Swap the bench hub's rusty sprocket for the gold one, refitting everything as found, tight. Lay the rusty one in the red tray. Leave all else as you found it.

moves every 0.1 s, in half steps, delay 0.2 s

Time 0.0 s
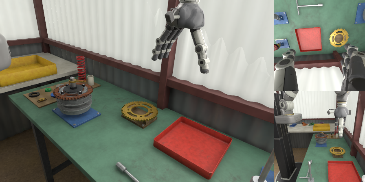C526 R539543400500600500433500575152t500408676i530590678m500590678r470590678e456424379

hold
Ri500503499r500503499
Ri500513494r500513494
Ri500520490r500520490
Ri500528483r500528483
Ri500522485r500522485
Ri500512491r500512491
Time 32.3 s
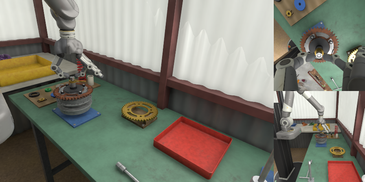C526 R430579438499600500598501519021t500477658i530622659m500521660r470624657e403447368

R498500499500598500500
R498500499500592500500
R501500498500556500500
hold
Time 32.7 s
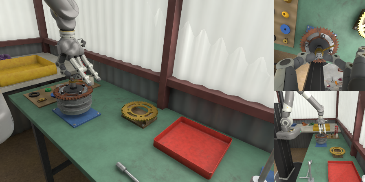C526 R430579438499600500585501447021t500477658i530622659m500521660r470624657e402447368

R500500500
hold
Rt500504500i500503498m500496500
Rt500505500m500495500
Rt500505500m500495500
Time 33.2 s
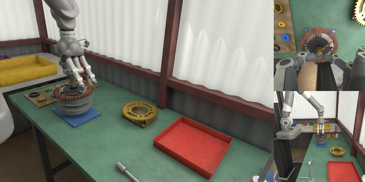C526 R430579438499600500575501434021t500477658i530622659m500521660r470624657e401447368

Rt500504500m500495500
R500500500500492500500t500499500m500495500
R500500500500458500500t500500498m500497498
R500500500500422500500t500502498i500496504m500495497r500498502
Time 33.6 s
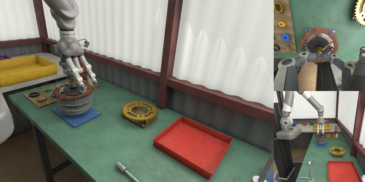C526 R430579438499600500575501434012t500481658i530624657m500516660r470624657e401447368

R501500503500406500500t500504498i500494505m500494497r500496503
R501500503500400500500i500493506r500495504
R499500502500400500500t500505498i500495504m500493497r500495504
R499500502500400500500i500493505m500492496r500492506
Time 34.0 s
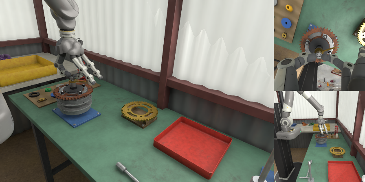C526 R430579438499600500598501479012t500480658i530622660m500516660r470622659e402447368

R499500502500400500500i500493505m500491496r500492506
R499500502500402500500t500506497i500493505m500490495r500493505
R499500502500402500500i500493504r500494504
R497500501500400500500t500507496i500494504m500489494r500494504
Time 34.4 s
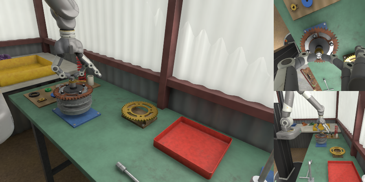C526 R430579439500600499584501554011t500480658i530614666m500515660r470614665e403447368

R497500501500400500500i500494503m500488494r500494504
R497500501500400500500t500508496i500494503m500488493r500495503e513500495
R498500499500400500500i500494503m500487493r500496502
R498500499500400500500t500509495i500495503m500486492r500496502
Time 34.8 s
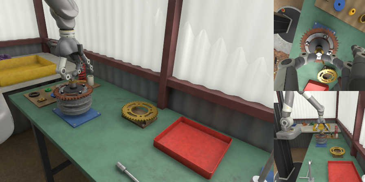C526 R430579439500600499523501597011t500480658i530606670m500515660r470607670e405447367

R498500499500400500500i500495503r500495502
R498500499499400502500i500496502m500485492r500494503
R498500499499400502500i500496502r500494503
R498500499500402500500
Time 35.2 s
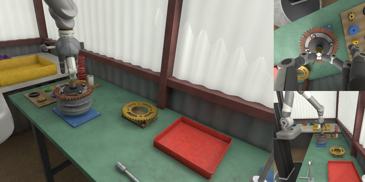C526 R430579439501600500449501586011t500480658i530599674m500515660r470602673e407447366

R498500499500408500500
R500502500500442500500
R500502500
Rt500510495i500499500r500498501
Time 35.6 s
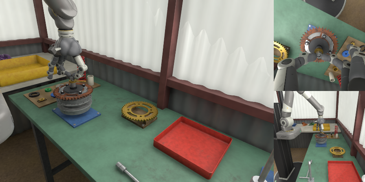C526 R429579439501600500404501528011t500480658i530596676m500515660r470596676e408447365

hold
R500500500
R500494500
R500488500
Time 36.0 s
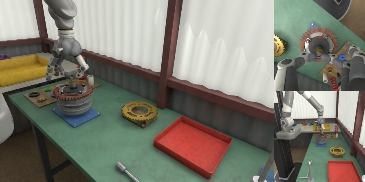C526 R429579439501600500402501519011t500480659i530594676m500515660r470595676e409447365

R500474500
R502462496500504500500
R510442487499520502500
R522434472501540503500
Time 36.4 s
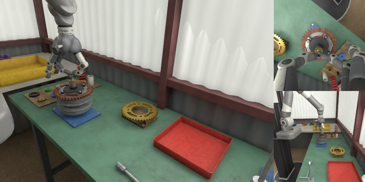C526 R429575438501600500402500520011t500480659i530594676m500515660r470595676e407446363

R541460452501552503500
R555498434500554504500
R563522426500552504500
R562530424501550503500
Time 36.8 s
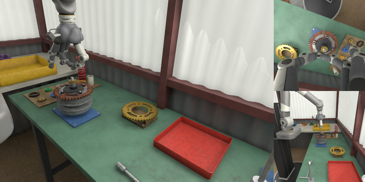C526 R436565430499600501413499549011t500480659i530595676m500515660r470595676e398444356

R559532425502548501500
R560534427502548501500
R559540429502546501500
R557544430502544501500
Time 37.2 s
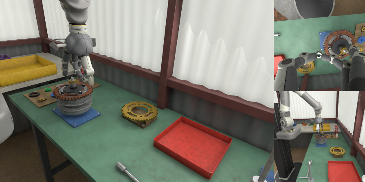C526 R449571414497600504438495578011t500480659i530595676m500515660r470595677e397444353

R551552434502542501500
R548562440500540500500
R544572447500534500500
R536578454501528498500
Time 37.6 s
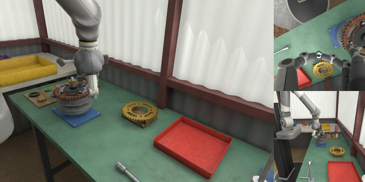C526 R462582399497600506468493594011t500480659i530595676m500515660r470595677e404444353

R528586464501524498500
R521592474501518498500
R516594483501512498500
R509592489501506498500
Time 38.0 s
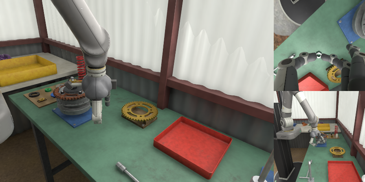C526 R469598390498600507487493599011t500480659i530595676m500515660r470595677e421449355

R503578497501502498500
R501560503
R499540502
R497526501
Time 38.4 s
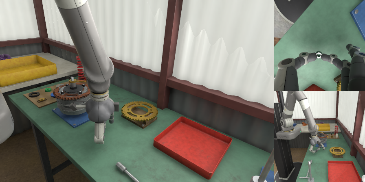C526 R471619387499600508494492600011t500480659i530595676m500515660r470595677e439458360

R498512499
hold
R500500500
hold
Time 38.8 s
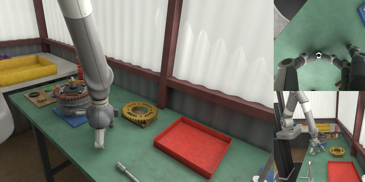C526 R471624387499600508494492599011t500480659i530595676m500515660r470595677e445462362

Rt500508495m500489494
Rt500503498m500496498
Rt500499500m500501500
Rt500498500m500502500
Rt500496500m500504500
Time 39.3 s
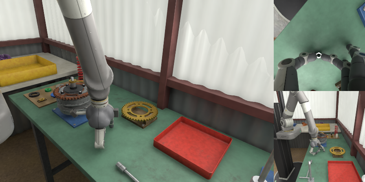C526 R471624387499600508493492599011t500480659i530595676m500515660r470595677e445462362

Rt500495500i500507497m500506500r500507497
Rt500497500i500516491r500517491
Ri500517491r500519489
Ri500516490r500515490
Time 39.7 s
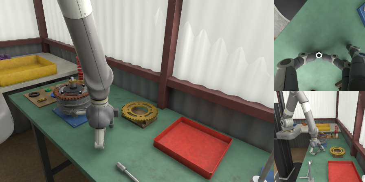C526 R471624387499600508493492599018t500477659i530596676m500518660r470596676e445462362

R500496500t500498500i500513490m500503500r500512491
R500476500t500493500i500511491m500508500r500511491
R500452500i500508493
R497426503i500505497r500505496
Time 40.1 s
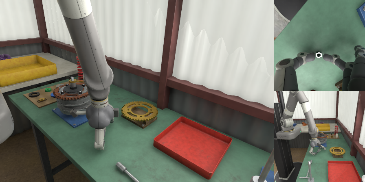C526 R471624387499600508493492599022t500476658i530616664m500522660r470616664e444462362

R495410507498500499500i500503498
R491402511
R485402520497500501500t500499500
R478406528
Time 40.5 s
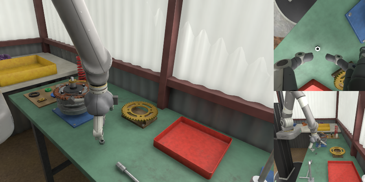C526 R471609388500600508494492600036t500470658i530625657m500529660r470625657e430453357

R471412538497498503500
R463418548495498502500
R458426556
R451436562497500501500
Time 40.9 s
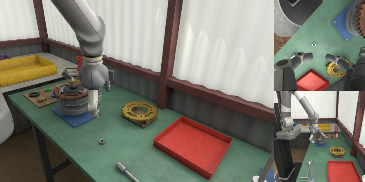C526 R466588394500600506493494600037t500469658i530625657m500529660r470625657e410446354

R446446569497500501500
R442456573497500501500
R441466575497500501500
R440474577
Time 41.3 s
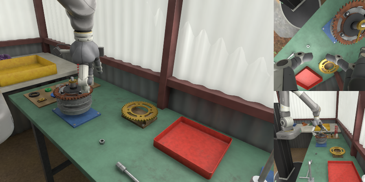C526 R455573407500600503493497600037t500469658i530625657m500529660r470625657e397444352

R438480578499500502500
R436486577
R438498576499500502500
R450530564497498501500
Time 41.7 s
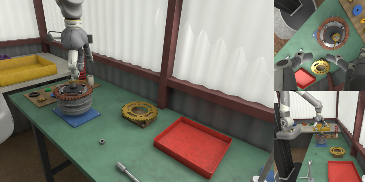C526 R442567424500600501493499600037t500469658i530625657m500529660r470625657e396444354

R466560546
R482564523
R493554506
R499540497
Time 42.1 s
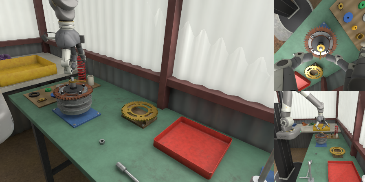C526 R431573438500600499493501600037t500469658i530625657m500529660r470625657e404446363

R501528498
R503514499
hold
R501500498
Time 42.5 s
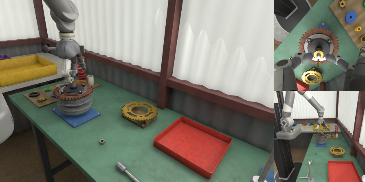C526 R430582439500600499493501600037t500469658i530625657m500529660r470625657e409448368

hold
Rt500505500m500495500
Rt500506500
Rm500495500
Rm500494500
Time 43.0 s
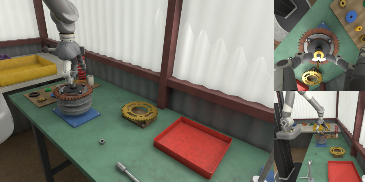C526 R430583439500600500493500600035t500469658i530625657m500528660r470625657e409448368

Rt500502500m500495500
Rt500497500m500494500
Rt500500499m500498499
Rt500503497i500496503m500494496r500498502
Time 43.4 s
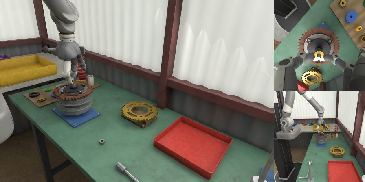C526 R430583439500600500493500600025t500474658i530625657m500522661r470625657e409448368

Rt500507497i500493506m500490494r500493506
Rt500508496i500493506m500488493r500491507
Rt500509497i500492506m500487494r500491507
Rt500509496i500492506r500492506
